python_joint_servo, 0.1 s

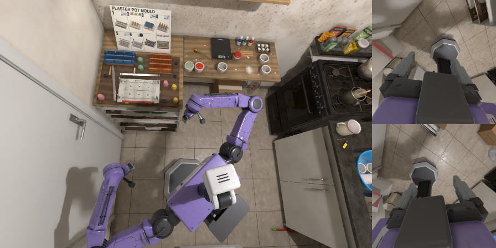R joints 122 69 82 126 67 126 -167, 383 -247 228, 0 0 -100, 0 -100 0, 94. L joints 105 73 91 128 -34 -123 100, 388 254 177, 0 0 -100, 0 -100 0, 94. Torso joints 732. Base. Camera 227 65 1193, 14 -25 -96, -68 -73 10
right.servo_j([2.124, 1.211, 1.436, 2.193, 1.172, 2.206, -2.913])
right.gripper.move(0.094)
left.servo_j([1.828, 1.266, 1.592, 2.238, -0.597, -2.150, 1.737])
left.gripper.move(0.094)
torso.move(0.732)
base.move(0.000, 0.000, 0.000)

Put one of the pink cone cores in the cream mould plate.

right.servo_j([2.115, 1.204, 1.428, 2.173, 1.169, 2.198, -2.922])
left.servo_j([1.821, 1.249, 1.589, 2.218, -0.604, -2.147, 1.731])
base.move(0.012, 0.000, -0.025)
